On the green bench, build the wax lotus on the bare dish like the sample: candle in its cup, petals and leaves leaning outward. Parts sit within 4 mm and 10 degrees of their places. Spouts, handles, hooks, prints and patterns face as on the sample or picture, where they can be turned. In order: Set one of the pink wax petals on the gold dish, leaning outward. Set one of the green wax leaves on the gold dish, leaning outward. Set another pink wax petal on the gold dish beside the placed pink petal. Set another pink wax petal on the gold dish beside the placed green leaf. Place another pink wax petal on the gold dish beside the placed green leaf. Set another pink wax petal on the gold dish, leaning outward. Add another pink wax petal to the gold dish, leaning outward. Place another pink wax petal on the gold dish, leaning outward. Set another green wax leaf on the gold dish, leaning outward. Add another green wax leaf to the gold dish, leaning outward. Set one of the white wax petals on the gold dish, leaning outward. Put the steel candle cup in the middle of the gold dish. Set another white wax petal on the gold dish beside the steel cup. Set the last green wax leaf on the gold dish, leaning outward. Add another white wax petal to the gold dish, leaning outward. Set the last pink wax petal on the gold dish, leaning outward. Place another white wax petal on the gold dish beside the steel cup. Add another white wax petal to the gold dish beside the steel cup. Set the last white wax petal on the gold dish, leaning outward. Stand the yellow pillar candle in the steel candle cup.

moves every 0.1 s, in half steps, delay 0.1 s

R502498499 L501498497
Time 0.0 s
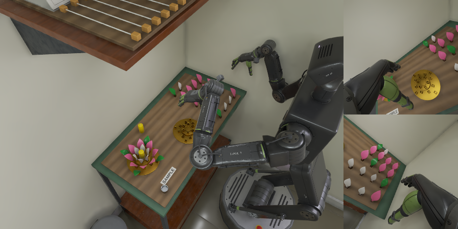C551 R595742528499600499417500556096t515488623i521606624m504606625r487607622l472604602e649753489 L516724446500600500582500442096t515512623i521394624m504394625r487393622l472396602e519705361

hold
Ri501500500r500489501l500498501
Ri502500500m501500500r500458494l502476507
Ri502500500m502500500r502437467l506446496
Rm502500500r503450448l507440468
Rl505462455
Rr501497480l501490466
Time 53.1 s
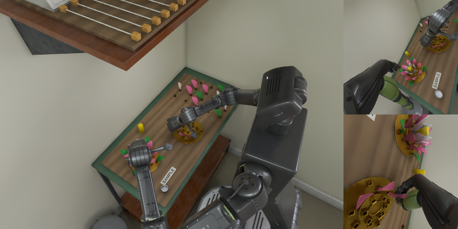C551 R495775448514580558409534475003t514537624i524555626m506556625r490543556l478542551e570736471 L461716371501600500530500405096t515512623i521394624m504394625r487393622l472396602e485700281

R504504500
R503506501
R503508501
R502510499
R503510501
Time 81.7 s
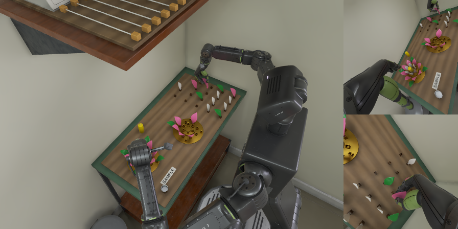C551 R540759524548587484418550527004t515537624i523556625m507555625r490542556l478541551e606698496 L461716371500600500530500405096t515512623i521394624m504394625r487393622l472396602e485700281

R492484456498462501500t500514495r499501500e503490501
R492496456500462500500
R492498456500464500500
R494500455500464500500
R494498455500462500500
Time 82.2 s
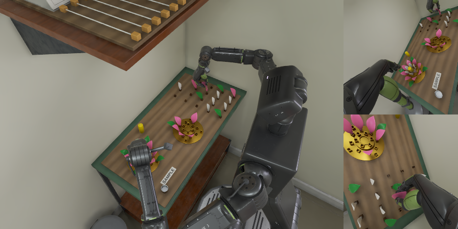C551 R538756512549587502413549496004t515537624i523556625m507555625r490543556l478541551e607696497 L461716371500600500530500405096t515512623i521394624m504394625r487393622l472396602e485700281

R494498455498462501500
R494498455498464501500
R494498455500464500500
R494498455500464500500
R494498455500462500500
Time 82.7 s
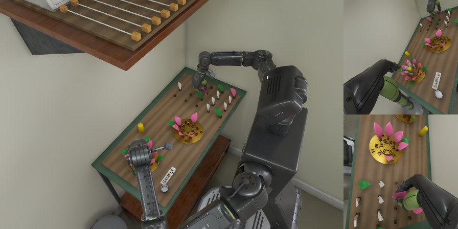C551 R536756501545587519420549465004t515537624i523556625m507555625r490543556l478541551e607697496 L461716371500600500530500405096t515512623i521394624m504394625r487393622l472396602e485700281

R497496456500464500500
R497496456498464501500
R495498457498464501500
R495498457500464500500
R497498456500464500500
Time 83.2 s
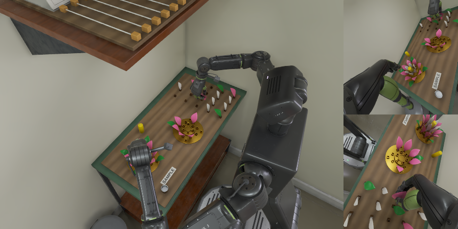C551 R534756490535588533437548439004t515537624i523556625m507555625r490543556l478541551e605698496 L461716371500600500530500405096t515512623i521394624m504394625r487393622l472396602e485700281

R497498456498464501500
R497498456498462501500
R495498457500462500500
R496498459500464500500
R496498459498464501500e478500499
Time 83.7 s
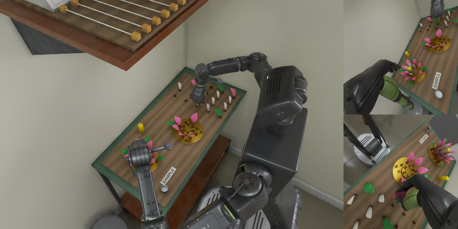C551 R532756478521588542462547420004t515537624i523556625m507555625r490543556l478541551e601700496 L461716371500600500530500405096t515512623i521394624m504394625r487393622l472396602e485700281

R497498458498464501500
R497498458500464500500
R497498458500462500500
R496498459500462500500
R496498461500464500500
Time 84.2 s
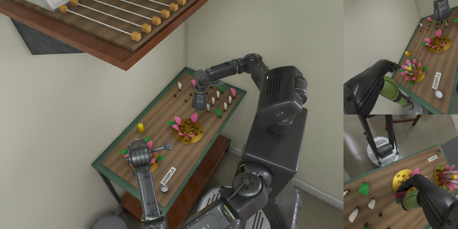C551 R530756467504589546493546412004t515537624i523556625m507555625r490543556l478541551e596701496 L461716371500600500530500405096t515512623i521394624m504394625r487393622l472396602e485700281

R496498461498464501500
R498498460498464501500
R498498460500464500500t499513495m499492496
R496498459500464500500
R496498459500462500500
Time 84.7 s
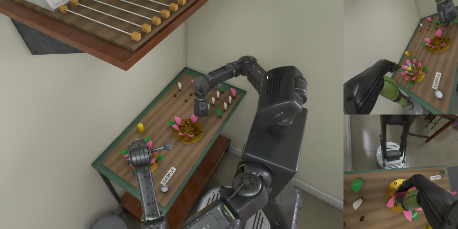C551 R529756456487589544523545414004t515537624i523556625m507555625r490543556l478541551e589703495 L461716371500600500530500405096t515512623i521394624m504394625r487393622l472396602e485700282

R496498461500462500500
R497504463500464500500
R497512463500464500500
R498528467497464499500
R499544473497464499500
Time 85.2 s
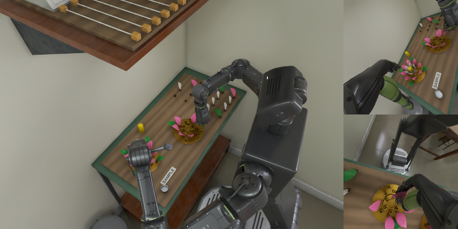C551 R527758445472589536552545428004t515537624i523555625m506555625r490543556l478541551e581706492 L461716371500600500530500405096t515512623i521394624m504394625r487393622l472396602e485700282

R500554483500464500500
R503554490500464500500
R502540495500472500500
R502524499501482502500
R504510500
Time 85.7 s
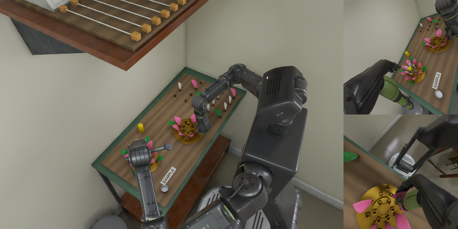C551 R526771441463589525572545446004t515537624i523555625m506555625r490543556l478541551e578712489 L461716371500600500530500405096t515512623i521394624m504394625r487393622l472396602e485700281

R504502500500498500500
R502498499
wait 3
R503498501
hold
hold
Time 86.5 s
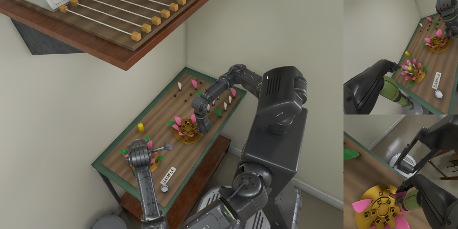C551 R526772442462589524573545448004t515537624i523555625m506555625r490543556l478541551e578712489 L461716371501600500530500405096t515512623i521394624m504394625r487393622l472396602e485700281

hold
R501500502499500498500
R501502502499498496500
R501502502499498496500
R501504502
R503506501
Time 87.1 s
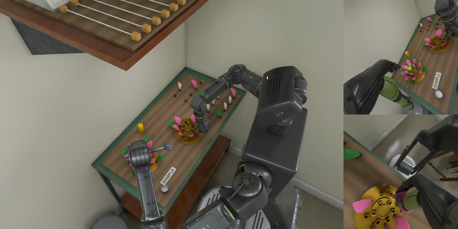C551 R526773442464590523574543448004t515537624i523555625m506555625r490543556l478541551e578712489 L461716371501600500530500405096t515512623i521394624m504394625r487393622l472396602e485700281

R502508499
R502510499
R502510499
R503510501
R503510501e498498501
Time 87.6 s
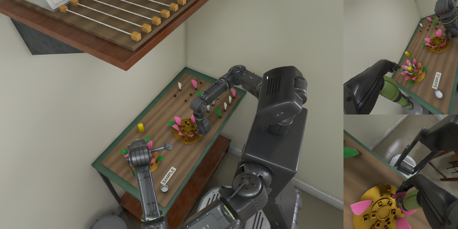C551 R526776442464590523574543448004t515537624i523555625m506555625r490543556l478541551e578714489 L461716371500600500530500405096t515512623i521394624m504394625r487393622l472396602e485700281

R502508499
hold
hold
Rt500511497i500496499m499493497
R504496499t500505499i500498500m500497499
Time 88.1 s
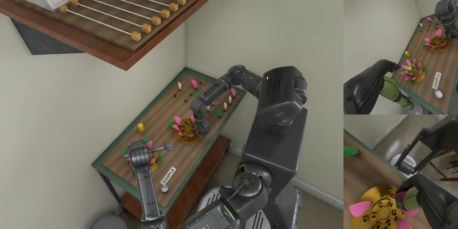C551 R526777442464590523574543448004t515536624i523555625m506555625r490543556l478541551e578714489 L461716371500600500530500405096t515512623i521394624m504394625r487393622l472396602e485700282

R504494499t500499500i500501500m500501500
R504494499t500497500i500503500m500503500
R508492497t500496500i500505500m500505500
R511486494t500494500i500506500m500508500r500499502l500500502
R516480490t500497500m500506500r500498506l500499503
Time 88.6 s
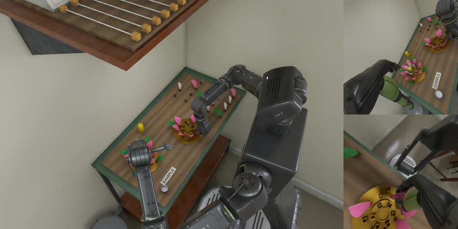C551 R527776441464590523574543448012t514533624i524559625m506559626r490543556l478541551e578713489 L461716371501600500530500405096t515512623i521394624m504394625r487393622l472396602e485700282

R520474486m500503500l501498506
R524472485i500501500
R524472485r500500502l500500503
R515470494500506500500r500500502l500500502
R505472507498514501500r500500502
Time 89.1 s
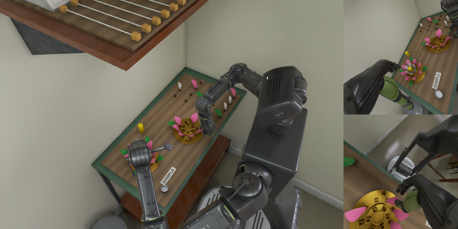C551 R532769438464590523574543448018t515530624i524563625m506564626r490541563l478540557e579711490 L461716371500600500530500405096t515512623i521394624m504394625r487393622l472396602e485700282

R499476520498524501500r500500502
R497480531496532501500t500499500i500501500m500501500r500500502l501500501
R496488540496536501500
R496496546496536501500i500501500
R495500549499536503500l500500501
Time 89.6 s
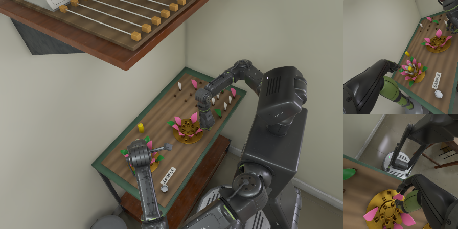C551 R531764446471591530557541429020t514529624i524564625m506565626r490541566l479539559e585708492 L461716371501600500530500405096t515512623i521394624m504394625r487393622l472396602e485700282

R493498550499538503500
R493498550499538503500
R493498550499538503500
R495498549497536503500
R495498549498536505500
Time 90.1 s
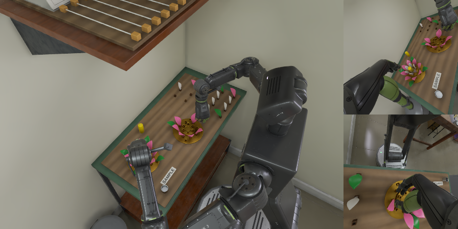C551 R529764460482591537527541413020t514529624i524564625m506565626r490541566l479539560e593706495 L461716371500600500530500405096t515512623i521394624m504394625r487393622l472396602e485700282

R495498549500536504500
R493498550500536504500
R493498550499538503500
R495498549501538502500
R493498550501536504500
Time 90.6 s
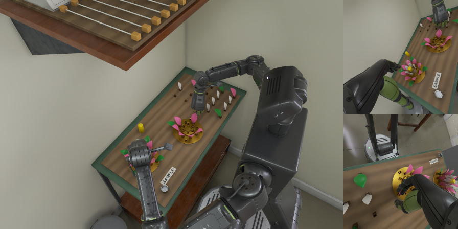C551 R527764474494591541493540409020t514529624i524564625m506565626r490541566l479539560e599704495 L461716371500600500530500405096t515512623i521394624m504394625r487393622l472396602e485700282

R493498550500536504500e510488503
R495498549500536504500
R495496549501536504500
R495498549501536504500
R493498551501538504500
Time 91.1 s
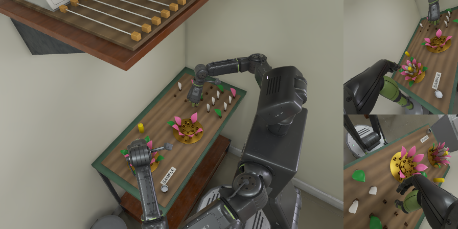C551 R525765488506591541461540417020t514529624i524564625m506565626r490541566l479539560e602702496 L461716371500600500530500405096t515512623i521394624m504394625r487393622l472396602e485700282

R493498551501538504500
R493498550501536504500
R493498550503536503500
R495496549503536503500
R493496550503536503500
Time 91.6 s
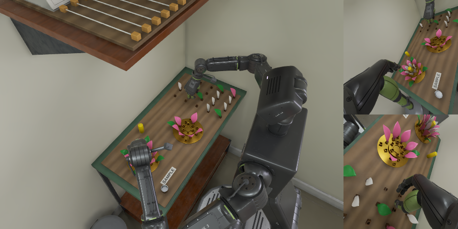C551 R523765503519591538433540437020t514529624i524564625m506565626r490541566l479539560e602702496 L461716371500600500530500405096t515512623i521394624m504394625r487393622l472396602e485700282

R493498550503536503500
R493498550503538503500
R493498550503538503500
R495496549503536503500
R495496549503536503500
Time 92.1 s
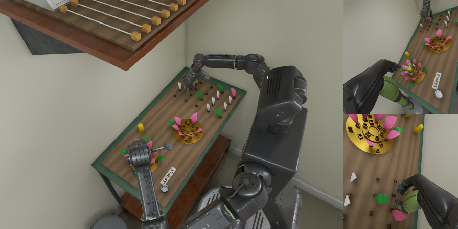C551 R521765517529590531415539466020t514529624i524564625m506565626r490541566l479539560e599702496 L461716371500600500530500405096t515512623i521394624m504394625r487393622l472396602e485700282

R493496550503536503500
R493498551504536500500
R495498549504536500500
R495498549504536500500
R493496551505536502500
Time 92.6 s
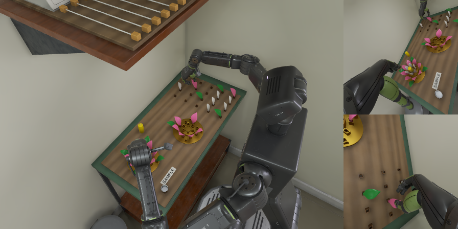C551 R519765532538590522408539498020t514529624i524564625m506565626r490541566l479539560e592703495 L461716371500600500530500405096t515512623i521394624m504394625r487393622l472396602e485700282

R495496549505536502500
R496500546504536500500
R496504542504536500500
R497518531504536500500
R498528522504536500500
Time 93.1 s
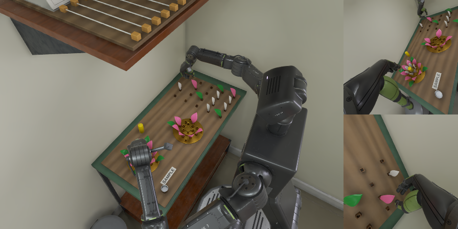C551 R517766545543590510413538532020t514529624i524564625m506565626r490541566l479539560e581703493 L461716371500600500530500405096t515512623i521394624m504394625r487393622l472396602e485700281

R500526511504528499500
R501518502504518499500
hold
hold
hold
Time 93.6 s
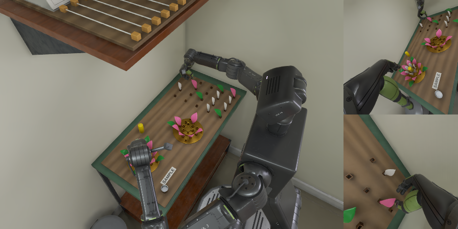C551 R517772547545589504421538548020t514529624i524564625m506565626r490541566l479539560e574705490 L461716371500600500530500405096t515512623i521394624m504394625r487393622l472396602e485700281

hold
R501498497
hold
R510506492e510498503
R523518481
R532528477502502499500
R532530477
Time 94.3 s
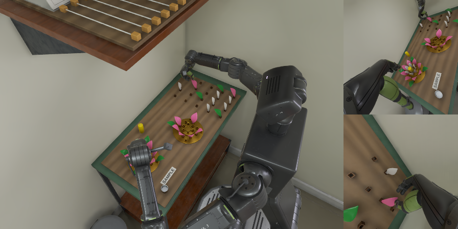C551 R519774545545589504421538548020t514529624i524564625m506565626r490541566l479539560e578705491 L461716371501600500530500405096t515512623i521394624m504394625r487393622l472396602e485700281

R525526482t501505500i500495500m500494500
R518524485
R511516490t500505500i500495500m500494500
Rt500505500i500495500m500494500
Rt500504500i500495500m500494500
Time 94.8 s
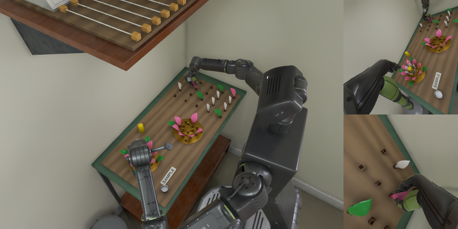C551 R525782541546589504421538549010t515534624i524559625m506559626r490541566l479539560e586709493 L461716371500600500530500405096t515512623i521394624m504394625r487393622l472396602e485700281

Rt500500499i500494500m500494500
Rt500499500i500494500m500499499
Rt501507498i499498499m500497498l500500499
Rt501515496i498498498m499496497r500500497l500500498
Rt502519494i498496497m499493497l501500497
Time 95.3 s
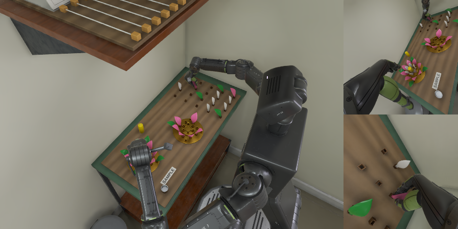C551 R525782541546589504421538549005t515534625i524553626m507554626r490541566l478539560e586709493 L461716371500600500530500405096t515512623i521394624m504394625r487393622l472396602e485700281

Rt501516495i499494497r500500497
Ri499493497r500500497l501501498
Rm500492496l501500498
Rr500500497l500500498
hold
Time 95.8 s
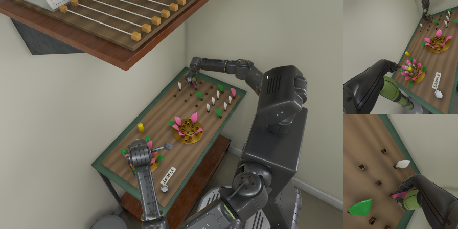C551 R525782541546589504421538549003t515537624i524555625m507554626r490540561l479540555e586709493 L461716371500600500530500405096t515512623i521394624m504394625r487393622l472396602e485700281

Rr500501497l500500498
R500496496
R500494496r500501498l500501498
R501490497
R502486499r500501498l500501498
R501482497
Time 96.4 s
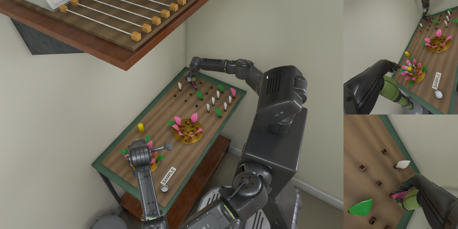C551 R525781541546589504421538549003t515537624i524555625m507554626r490541557l478541552e586708493 L461716371500600500530500405096t515512623i521394624m504394625r487393622l472396602e485700281

R501478497
R501474497
R500470489500504500500
R496462478500508500500
R492446460501514502500
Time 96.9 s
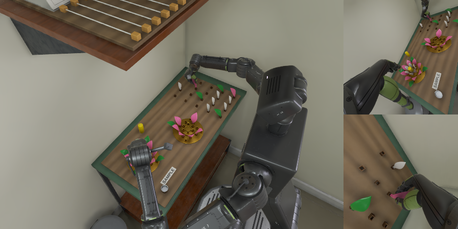C551 R525776540546589504422538550003t515537624i524555625m507554626r490542556l478541551e588706494 L461716371500600500530500405096t515512623i521394624m504394625r487393622l472396602e485700281

R487436443501520502500
R482448423500524500500e501482504
R478466412500524500500
R476484406500524500500
R476494405500524500500
